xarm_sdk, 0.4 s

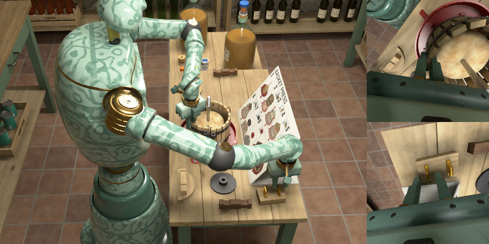R 585 -302 83, 0 1 -100, -100 6 0, 32. L 308 -5 161, 1 0 -100, 92 39 1, 8. Base. Camera 69 -1198 1366, 12 70 -70, 98 -18 -1
right.set_servo_cartesian([584.5, -301.6, 82.6, 180.0, 0.4, -93.4])
right.set_gripper_position(244)
left.set_servo_cartesian([308.3, -4.9, 161.1, 179.6, -0.1, 112.7])
left.set_gripper_position(64)
base.move(0.0, 0.0, 0.0)

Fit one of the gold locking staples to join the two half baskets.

right.set_servo_cartesian([585.1, -299.2, 60.9, 180.1, 0.4, -93.8])
left.set_servo_cartesian([308.7, -5.1, 153.9, 179.4, -0.2, 112.7])
left.set_gripper_position(0)
